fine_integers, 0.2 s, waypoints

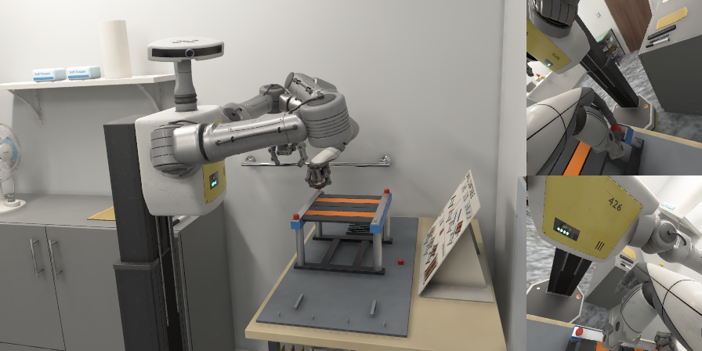R 323 101 351, 0 0 -100, -93 37 0, 39, tips 13 13 128, 16 89 130, 7 47 80, -11 43 71. L 383 401 196, 0 0 -100, 79 62 0, 4, tips 17 -37 122, 19 -66 123, 7 -49 68, -11 -46 60. Base. Camera 578 -1435 687, -21 95 -23, 98 20 -6
32263,10069,35126,17558,-26015,-17,3894,1290,1265,12820,1587,8866,12955,707,4692,7990,-1085,4341,7090,38294,40103,19582,-13743,-28234,-24,389,1746,-3708,12203,1907,-6566,12311,703,-4868,6770,-1081,-4628,5989,0,0,0

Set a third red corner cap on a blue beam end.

32311,10055,35128,17494,-26076,2,3923,1219,1177,12834,1591,8861,12959,707,4693,8000,-1087,4299,7107,38297,40112,18975,-13751,-28257,-22,0,1795,-4590,11885,2024,-5803,11996,706,-4844,6787,-1079,-4631,5983,-11,-6,-5
